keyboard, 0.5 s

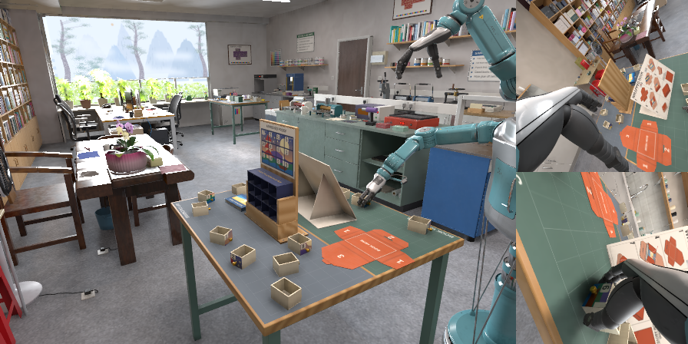R 494 607 1403, -29 91 30, -72 0 -69, 60, tips 15 11 124, 21 85 126, 4 86 125. L 511 28 1067, 0 100 0, 98 0 -20, 96, tips 15 12 123, 21 -106 124, 4 -106 125. Base. Camera 628, -1 30 95, 100 3 0

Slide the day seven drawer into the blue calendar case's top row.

R> x6 thumb 0 5 0 index 0 -4 0 middle 0 -5 0 L> x14 thumb 0 -11 1 index 0 12 1 middle 0 12 0
